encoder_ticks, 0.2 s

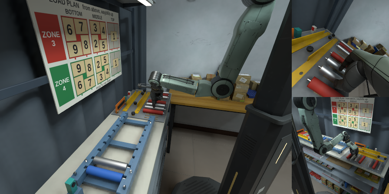R joints -49 3 95 -39 -94 84, 458 234 920, 3 -2 -100, 78 -63 3, 20, tips 19 29 149, 20 83 150, 8 52 89, -13 49 80. Torso joints 828. Base. Camera -343 676 1385, 83 -38 -41, -41 -91 2
1495,2079,3127,1606,976,2998,20,19,29,149,20,83,150,8,52,89,-13,49,80,828,0,0,2048

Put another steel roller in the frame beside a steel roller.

1496,2078,3113,1606,989,3007,19,20,29,149,19,83,150,7,52,89,-13,49,79,828,0,0,2048
